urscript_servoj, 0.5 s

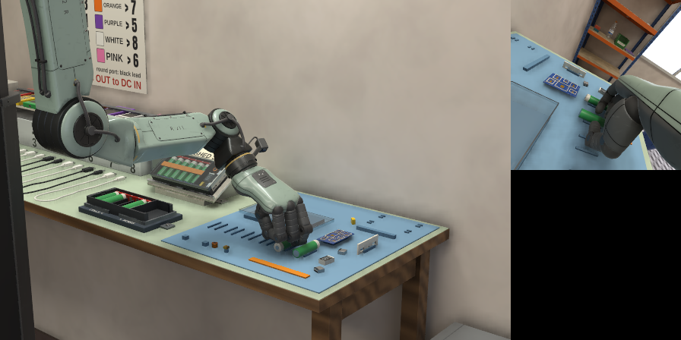R joints -62 -2 87 -44 -83 100, 400 275 6, 16 4 -99, 84 -52 11, 9, tips 22 37 129, 23 76 131, 8 53 89, -13 48 80. Torso joints 800. Camera 739 -1201 596, -25 93 -28, 96 26 0
servoj([-1.0735, -0.0411, 1.5238, -0.7679, -1.4535, 1.7455])
rq_move(236)
set_thumb([0.022, 0.037, 0.129])
set_index([0.023, 0.076, 0.131])
set_middle([0.008, 0.053, 0.089])
set_ring([-0.013, 0.048, 0.080])
set_torso([0.800])

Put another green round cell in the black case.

servoj([-1.0728, -0.0414, 1.5246, -0.7670, -1.4528, 1.7447])
rq_move(253)
set_thumb([0.022, 0.042, 0.129])
set_index([0.025, 0.070, 0.131])
set_ring([-0.013, 0.048, 0.079])
